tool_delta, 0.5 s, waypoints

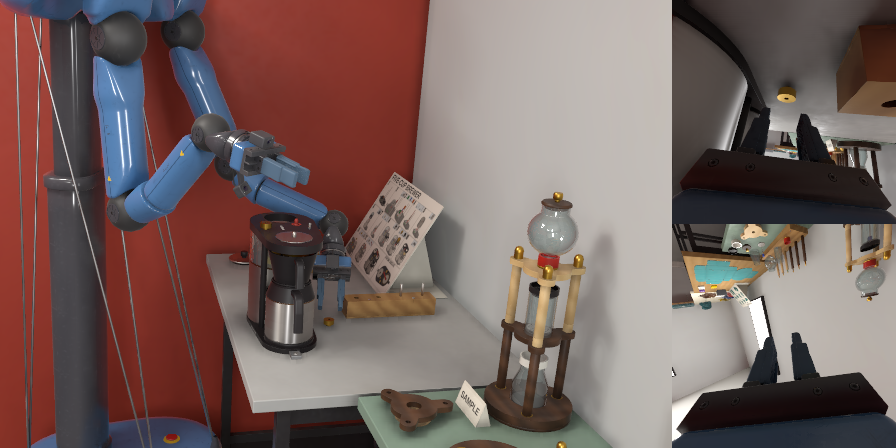R -50 313 1380, 78 21 -59, 60 0 80, 23. L 34 726 1809, 1 72 -69, 100 0 1, 38. Base. Camera 781, 2 28 96, 100 -7 0

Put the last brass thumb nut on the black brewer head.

R500500500500500500500 L523499522501500501500 B500500500
